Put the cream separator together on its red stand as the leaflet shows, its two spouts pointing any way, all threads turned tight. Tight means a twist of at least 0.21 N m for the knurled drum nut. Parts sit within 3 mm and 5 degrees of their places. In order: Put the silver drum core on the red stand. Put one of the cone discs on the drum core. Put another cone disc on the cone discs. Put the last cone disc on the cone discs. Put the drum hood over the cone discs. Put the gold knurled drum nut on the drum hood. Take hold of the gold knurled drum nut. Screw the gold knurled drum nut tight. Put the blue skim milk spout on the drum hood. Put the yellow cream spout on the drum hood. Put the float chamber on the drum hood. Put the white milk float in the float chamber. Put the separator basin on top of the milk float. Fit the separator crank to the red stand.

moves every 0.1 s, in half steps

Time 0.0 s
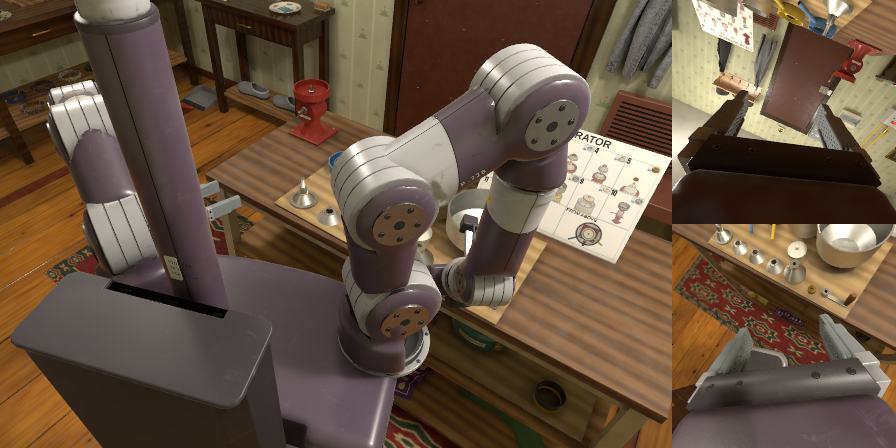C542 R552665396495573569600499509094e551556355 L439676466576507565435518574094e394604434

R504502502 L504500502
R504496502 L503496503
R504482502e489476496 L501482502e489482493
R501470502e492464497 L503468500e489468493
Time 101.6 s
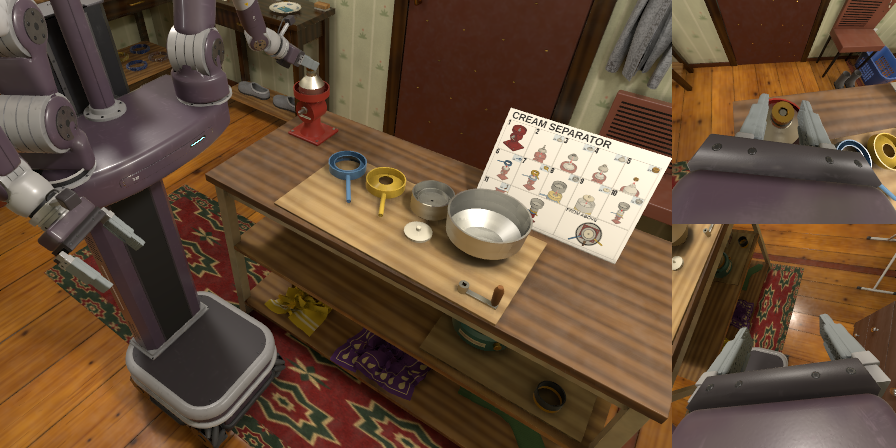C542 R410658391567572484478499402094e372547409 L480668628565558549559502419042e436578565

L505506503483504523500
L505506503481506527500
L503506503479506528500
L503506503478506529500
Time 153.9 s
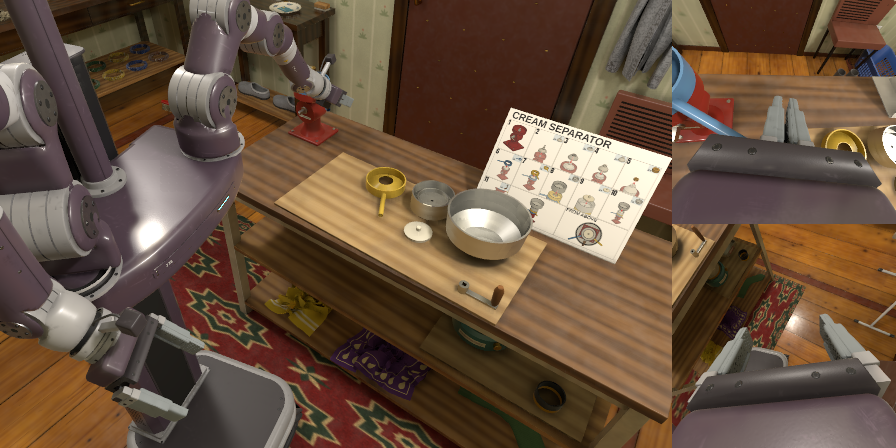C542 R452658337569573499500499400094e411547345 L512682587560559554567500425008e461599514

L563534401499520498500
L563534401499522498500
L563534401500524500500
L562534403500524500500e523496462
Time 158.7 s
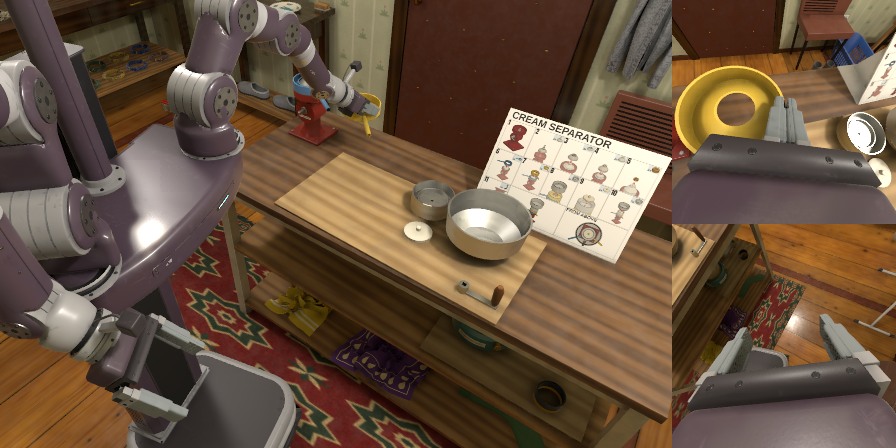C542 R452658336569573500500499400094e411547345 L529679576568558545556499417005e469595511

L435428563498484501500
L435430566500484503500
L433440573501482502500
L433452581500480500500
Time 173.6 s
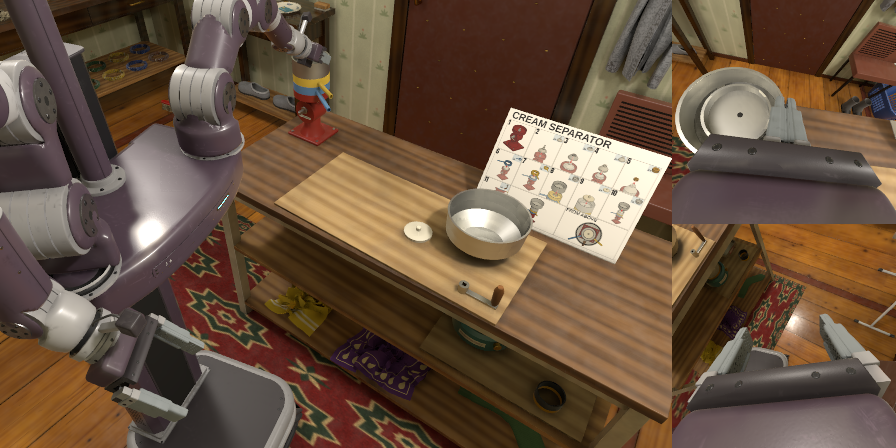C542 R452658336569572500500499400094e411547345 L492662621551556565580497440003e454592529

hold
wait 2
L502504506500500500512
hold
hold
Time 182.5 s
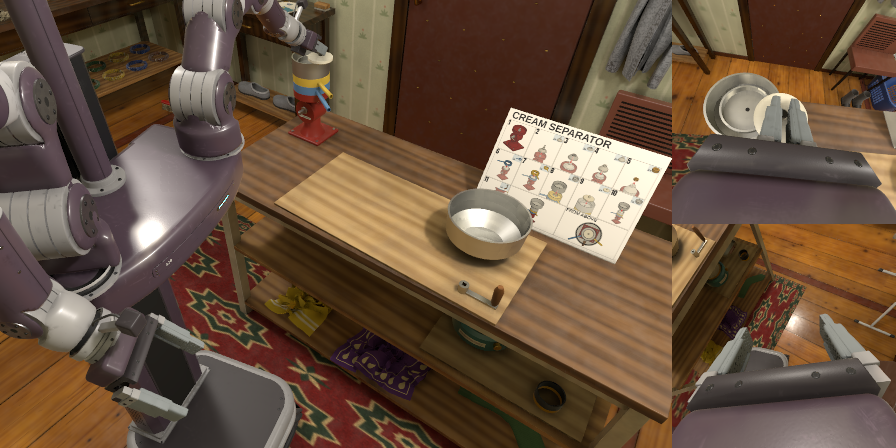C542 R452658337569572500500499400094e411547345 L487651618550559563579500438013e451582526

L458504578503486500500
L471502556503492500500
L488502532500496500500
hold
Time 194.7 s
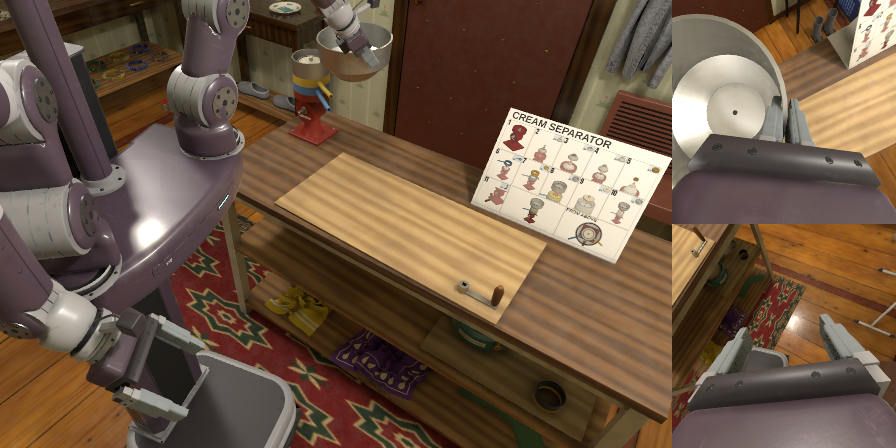C542 R452658336569572500500499400094e411547345 L526639566552579532530519406011e468553503

L441484600503478500500
L441494600504480499500
L438498603506480500500
L438500603504480502500
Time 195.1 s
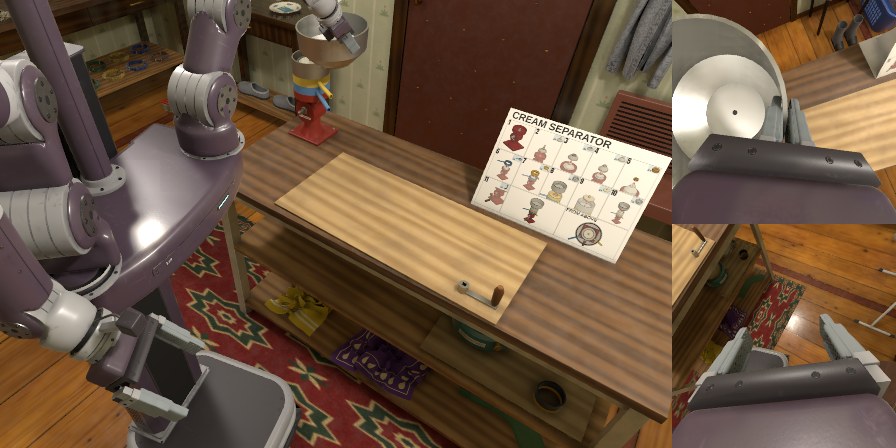C542 R452658337569572500500499400094e411547345 L511638589546579540545519413011e464557512

L439500602504480502500
L442500599504482502500
L452498583504484502500
L465498564506488500500
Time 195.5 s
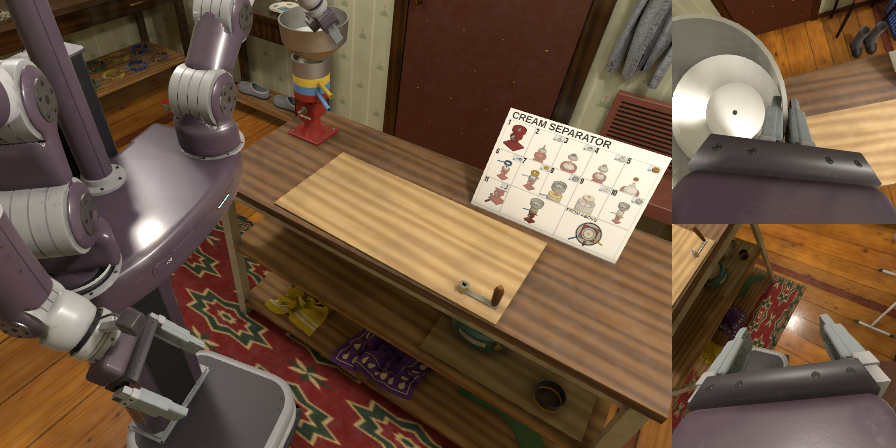C542 R452658337569572500500499400094e411547345 L499638606540580545555519418011e460564521

L483498538
L493498519504498502500
L499498508
hold
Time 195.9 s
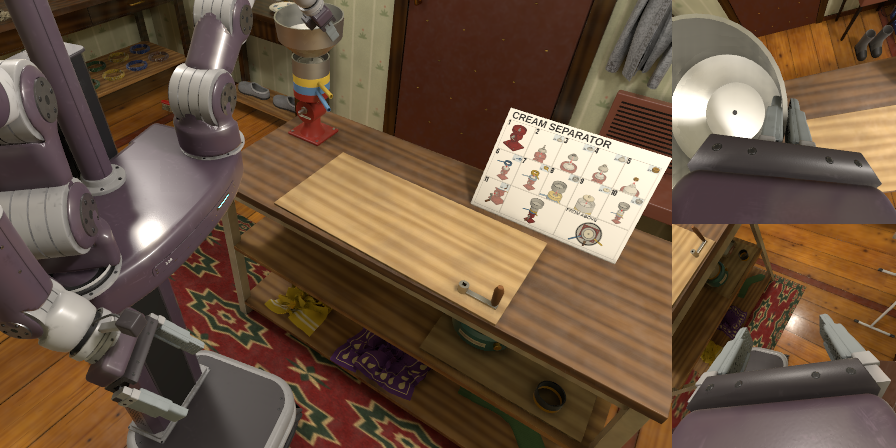C542 R452658336569572500500499400094e411547345 L497638609540579547556519420011e459566523

hold
L502502506504500502500
hold
hold
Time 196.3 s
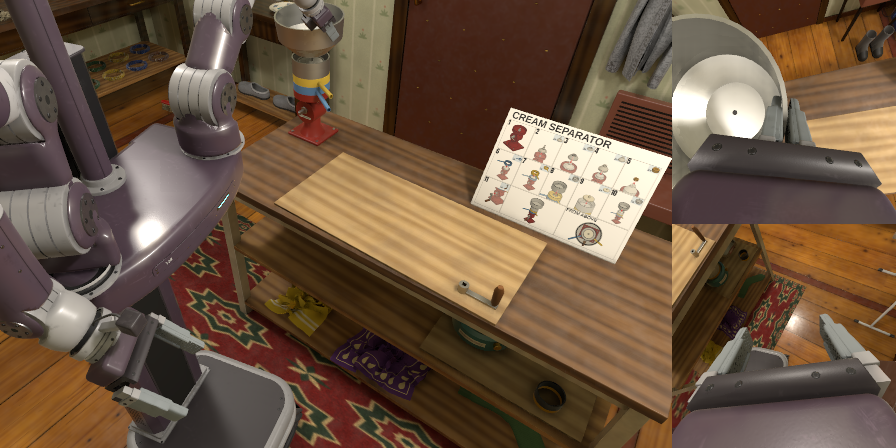C542 R452658337569572500500499400094e411547345 L497638609540578548556520420011e459566523

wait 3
L504498505
hold
L504498505503500503500
hold
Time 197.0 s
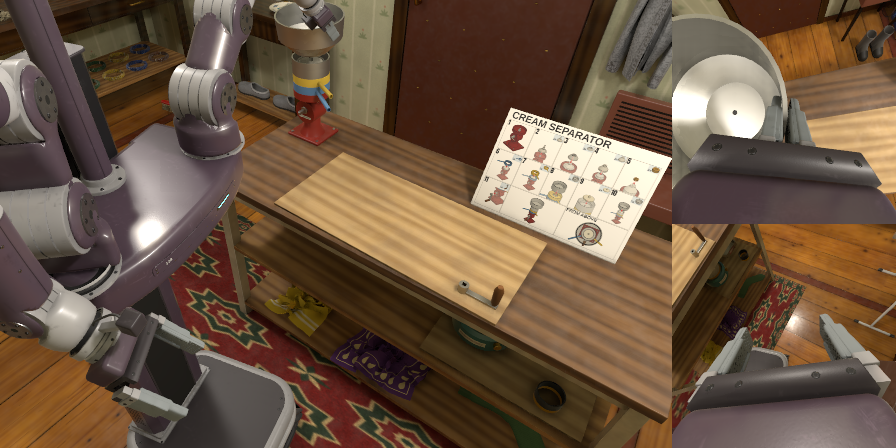C542 R452658337569572500500499400094e411547345 L497638609539579548556521420011e459566523

hold
L502516506500500506500
L502532506499500511500
L505532506
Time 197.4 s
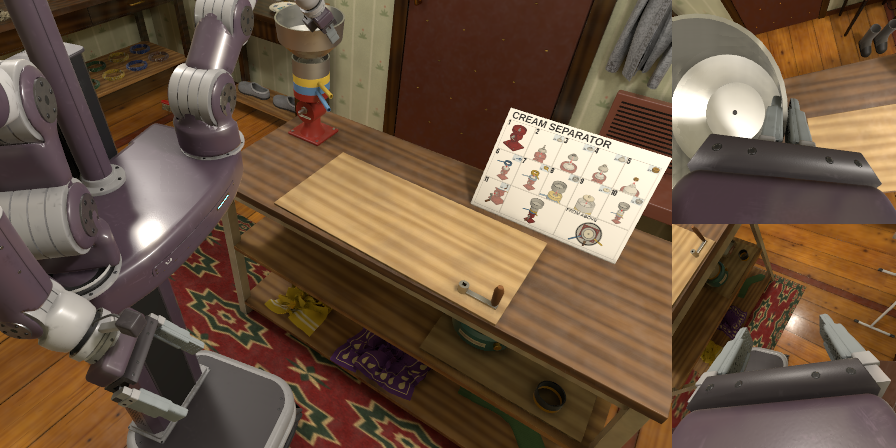C542 R452658337569572500500499400094e411547345 L497641609536581547556521420011e460568524

L505520506
L503512503
L503510500
L504506499501500502500
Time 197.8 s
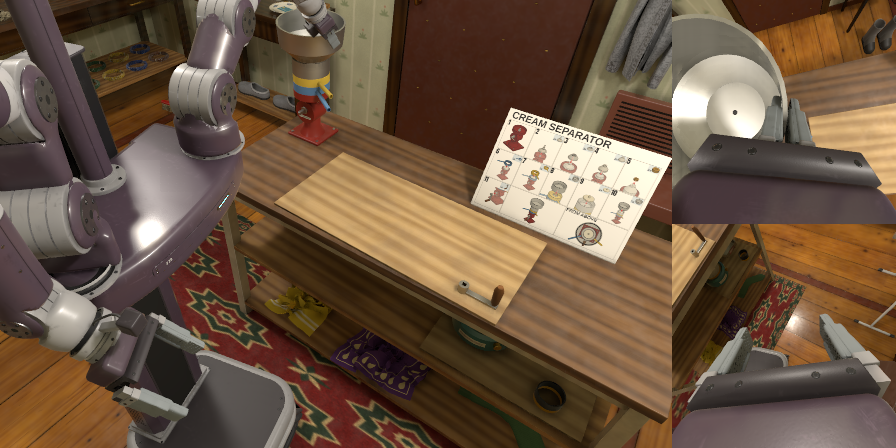C542 R452658337569572500500499400094e411547345 L498644609536581547555522420011e461569525

L506504500500500500500
L504502505497500500500
L501500507496500498500
L499498508497500497500
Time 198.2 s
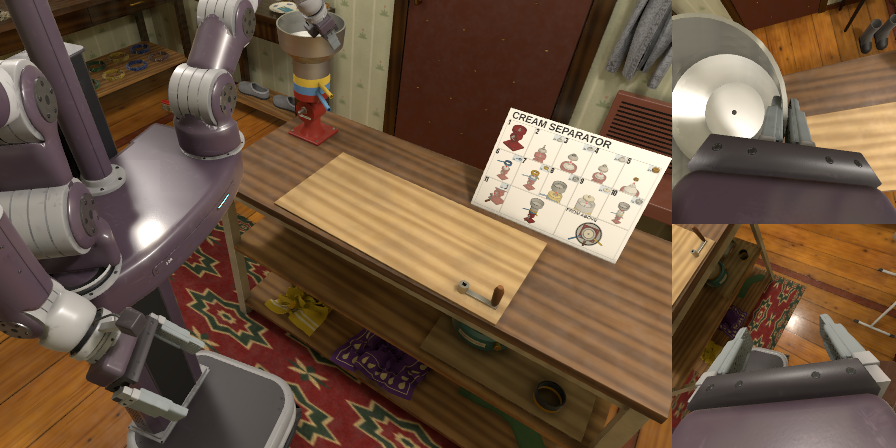C542 R452658337569572500500499400094e411547345 L498644609537582545556519419011e460570525

L498498510497500497500
L498498510499500498500
L499500508
L501500507
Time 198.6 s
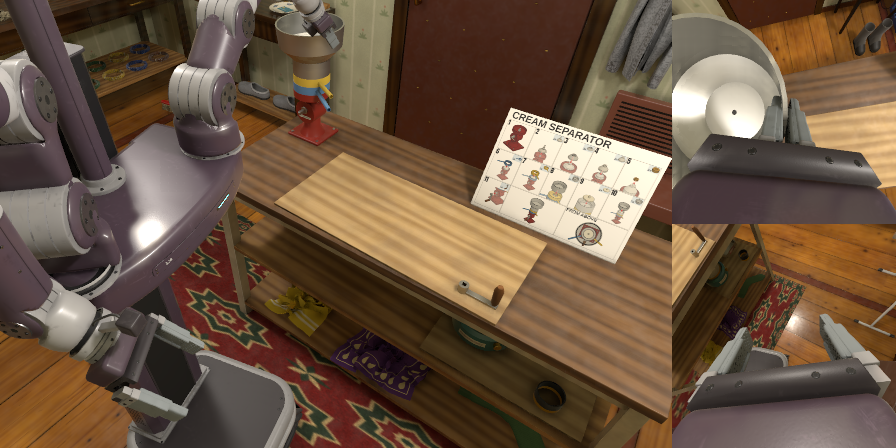C542 R452658337569572500500499400094e411547345 L497644610539582543556516419011e459571526

L501500507500500500500
hold
hold
hold
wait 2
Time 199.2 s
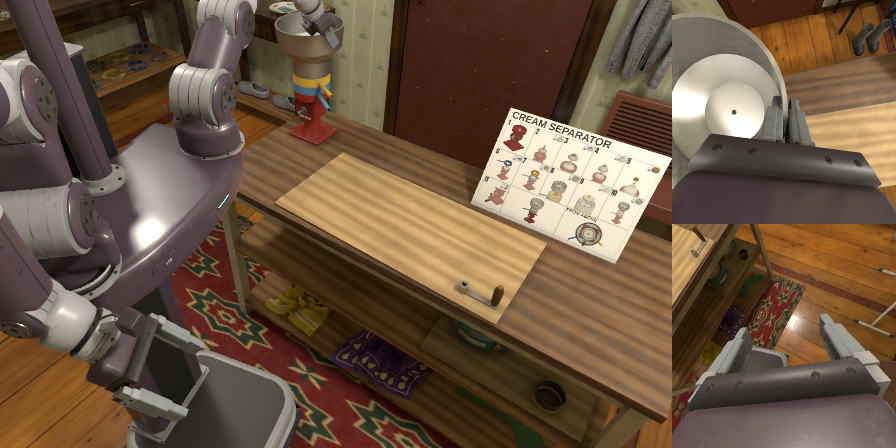C542 R452658337569572500500499400094e411547345 L497644610539582542556515419011e459571526

L502504506500500500513
hold
hold
hold
hold
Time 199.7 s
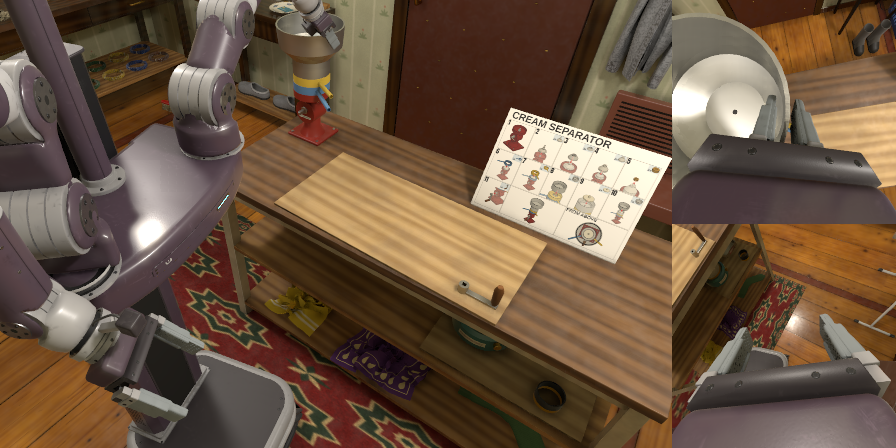C542 R452658337569572500500499400094e411547345 L497644610539582542556515419024e459572527

hold
hold
L506482500
L506458498
L507442496
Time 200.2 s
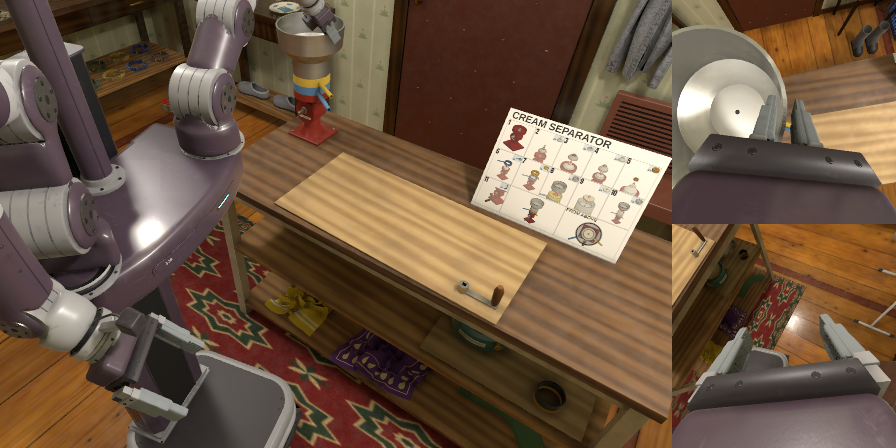C542 R452658337569572499500499400094e411547345 L497638609539582542556515419024e459569525

L510442494
L517456480
L526478462499504498500
L536510440499506498500
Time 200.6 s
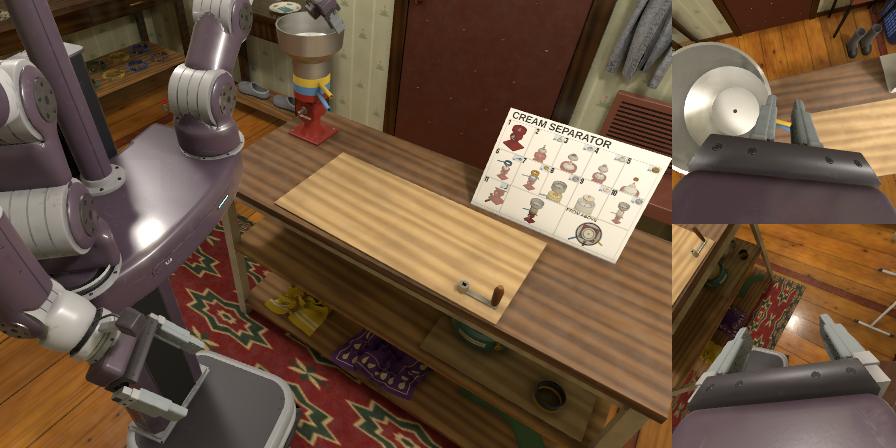C542 R452658337569572499500499400094e411547345 L501630603541581542555515418024e460562520

L544536423499508498500
L548550414497510497500
L548552412497510497500
L547552413497510497500
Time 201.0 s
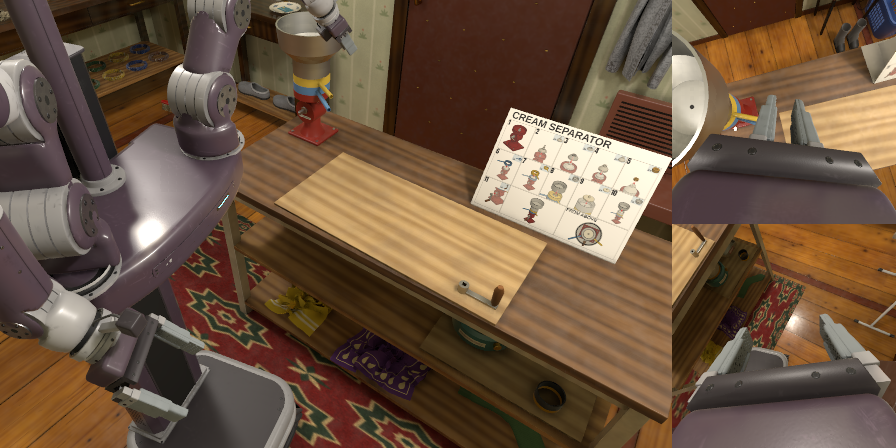C542 R452658336569573499500499400094e411547345 L511639584545581539550513414024e463556512

L548550412497512497500
L548550412497514497500
L547550413499514498500
L548550412499514498500
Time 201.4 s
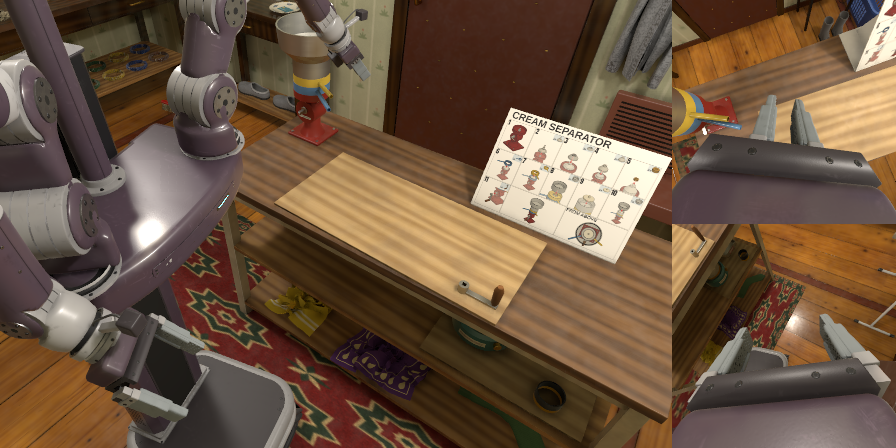C542 R452658336569573499500499400094e411547345 L521649565550580534542512410024e467556505

L550550410497516497500
L548550412497516497500
L547550410497518497500
L547550410496518495500
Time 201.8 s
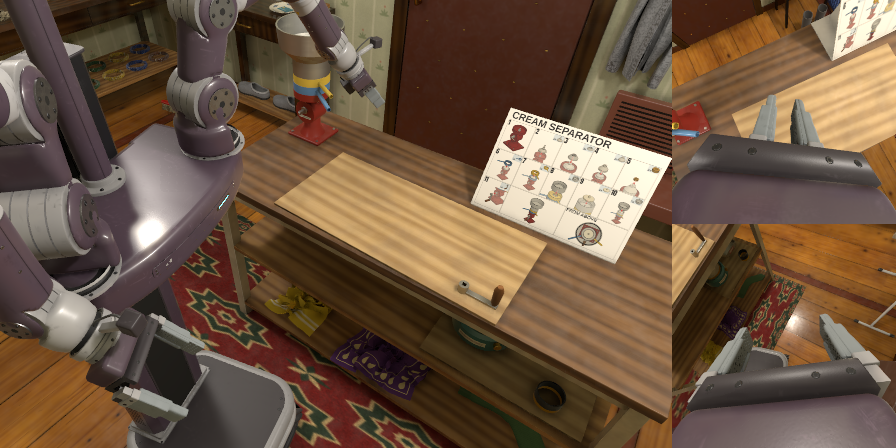C542 R452658336569573499500499400094e411547345 L531659545555579527531511406024e471563497

L548550409496518495520
L548548409497518497500
L548548412497520497500
L548548412497520497500
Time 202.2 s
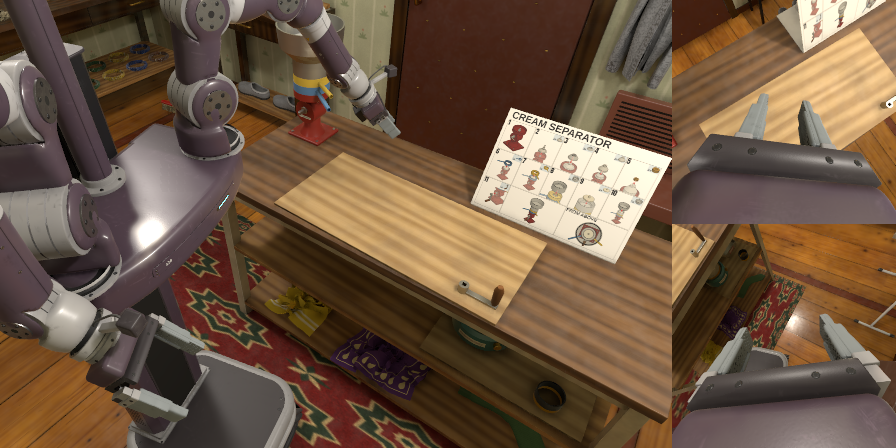C542 R452658336569573499500499400094e411547345 L541669525560578518519509402044e474571489

L548548409496520495500
L548548409496520495500
L548550409497520497500e519534460
L547550407496520498500e527528464
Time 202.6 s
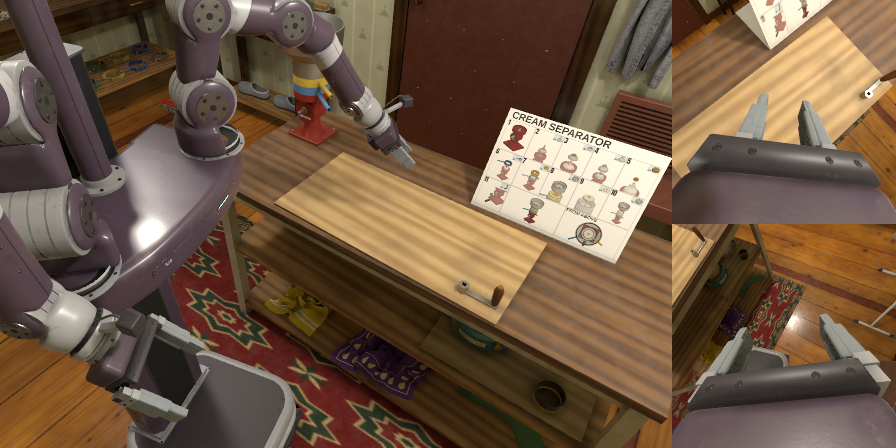C542 R452658336569573500500499400094e411547345 L550680505563577509505507400044e478580482

L548548409496520498500e531526466
L548546409496520495500e530530464
Re498504473 L548546409496520495500e524536461
Re500504469 L547548410495518497500e521544456
